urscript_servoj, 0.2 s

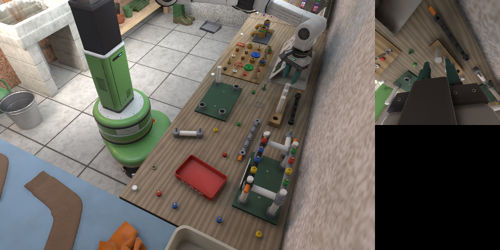R joints -42 81 89 64 -82 -87 -82, 918 68 149, -1 0 -100, 86 -50 -1, 39. Torso joints 505. Base. Camera 895 -963 837, -29 61 -74, 90 43 1
servoj([-0.7343, 1.4097, 1.5541, 1.1163, -1.4270, -1.5250, -1.4293])
rq_move(150)
set_torso([0.505])
set_base([0.000, 0.000, 0.0000])

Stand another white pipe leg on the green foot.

servoj([-0.7282, 1.4077, 1.5531, 1.1026, -1.4214, -1.5194, -1.4219])
